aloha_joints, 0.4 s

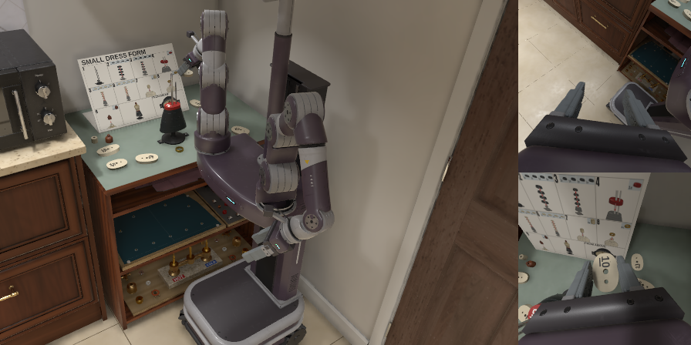R joints 121 13 -8 124 -124 -36 -95, -60 -599 1028, 20 -62 -76, -94 -35 4, 44. L joints 70 2 29 117 -141 -68 -152, 251 331 940, 42 -58 -70, -82 -58 -1, 69. Torso joints 603. Base. Camera 872 1086 1884, -52 -63 -58, -80 59 7
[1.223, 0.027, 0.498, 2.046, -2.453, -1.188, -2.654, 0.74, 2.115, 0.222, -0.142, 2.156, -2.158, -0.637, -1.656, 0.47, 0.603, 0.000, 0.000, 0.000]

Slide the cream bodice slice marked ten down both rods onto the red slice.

[1.223, 0.027, 0.498, 2.046, -2.454, -1.188, -2.654, 0.74, 2.123, 0.191, -0.175, 2.105, -2.287, -0.926, -1.743, 0.37, 0.603, 0.000, 0.000, 0.000]
